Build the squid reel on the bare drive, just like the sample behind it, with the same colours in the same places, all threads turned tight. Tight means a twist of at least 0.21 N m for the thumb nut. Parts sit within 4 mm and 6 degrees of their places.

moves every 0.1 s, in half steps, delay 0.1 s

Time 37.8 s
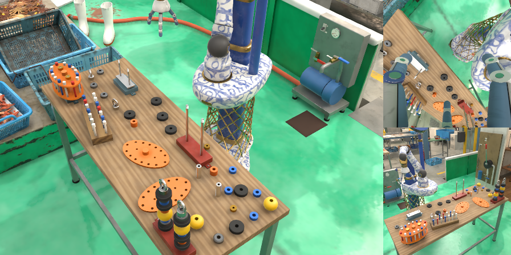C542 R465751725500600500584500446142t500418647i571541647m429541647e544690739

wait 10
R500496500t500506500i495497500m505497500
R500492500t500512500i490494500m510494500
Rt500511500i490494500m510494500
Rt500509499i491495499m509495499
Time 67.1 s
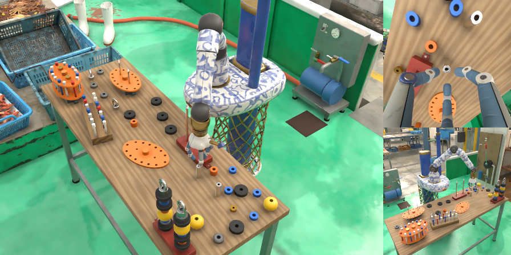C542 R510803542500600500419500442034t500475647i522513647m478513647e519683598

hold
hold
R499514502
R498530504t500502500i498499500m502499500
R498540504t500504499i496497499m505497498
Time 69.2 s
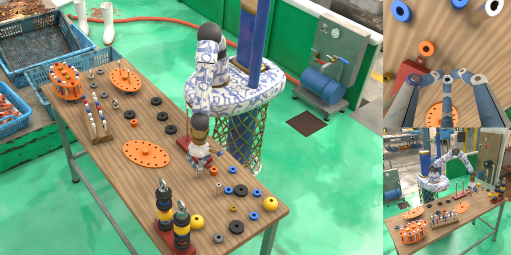C542 R510814542500600500419500442016t500484646i515508646m487508646e518689593

hold
hold
R500480500i482490489
R500456500
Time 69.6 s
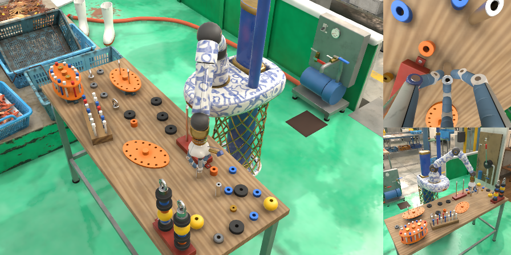C542 R510814542500600500419500442015t500485646i514508646m487508646e518689593

R500428500
R500406500
R500392500
R498388504
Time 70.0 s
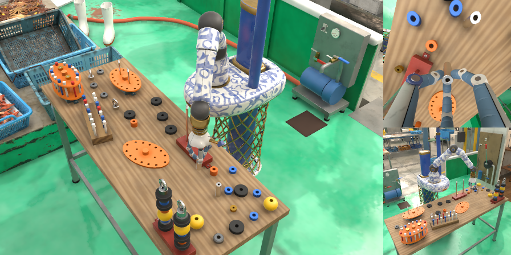C542 R510798542500600500419500442015t500485646i514508646m487508646e519682599

R491388511
R482392521501500498500
R469406537
R458424552
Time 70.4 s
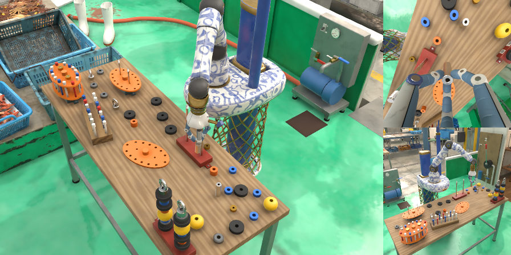C542 R507775545500600499419500442015t500485646i514508646m487508646e520672612

R446456570
R439484587
R434500594
R434502594
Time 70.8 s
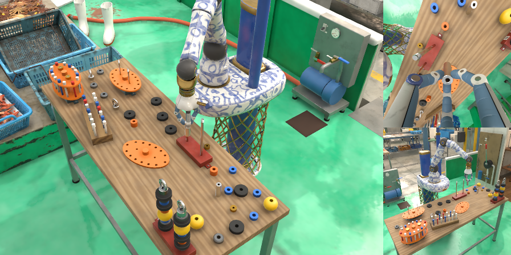C542 R496768561501600499419500442015t500485646i514508646m487508646e519665625

R434502594
R434500594i483489489
R434500594
R434500594
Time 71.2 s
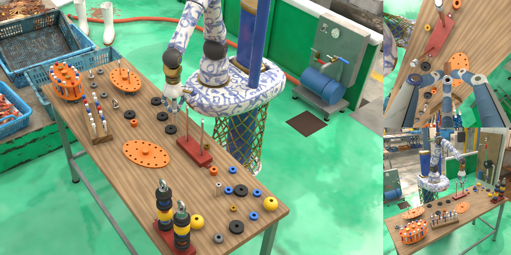C542 R482768581501600499419500442015t500485646i514508646m487508646e518661636

R434502594
R434502594
R433500595501500503500
R433500595
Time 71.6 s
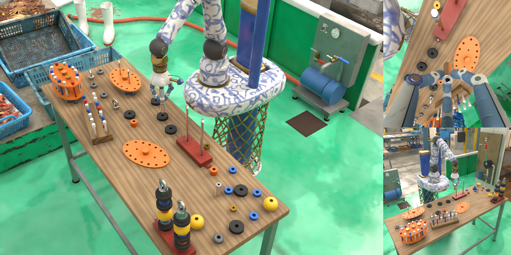C542 R469768600501600499419501442015t500485646i514508646m487508646e517659644

R435500596
R435500596
R437500597
R439500598
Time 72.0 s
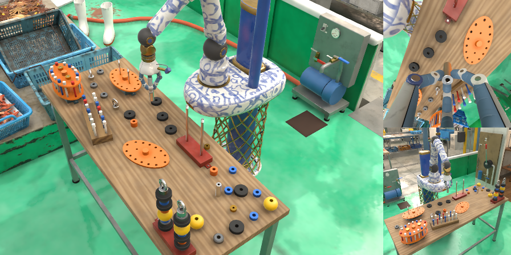C542 R456768620501600499419500442015t500485646i514508646m487508646e516659648

R441500599
R442500599
R442498599
R442498599
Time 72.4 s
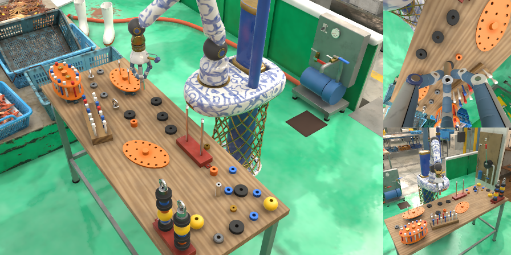C542 R444769641501600499419500442015t500485646i514508646m487508646e510660649

R444498600e456512496
R446500601504500502500
R446500601
R446498601
